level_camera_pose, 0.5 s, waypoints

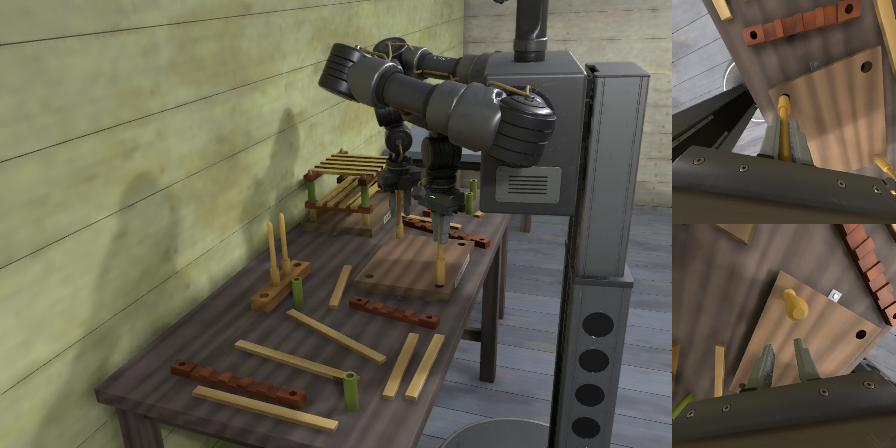R 143 584 1545, 0 100 0, 96 0 29, 28. L 214 559 1298, 0 100 -1, -53 0 85, 12. Base. Camera 715, -2 37 93, 100 6 0
R536646636500600500596500529028 L553640574500600499447500585012 B500500500

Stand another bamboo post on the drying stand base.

L553642575500600499447500585000
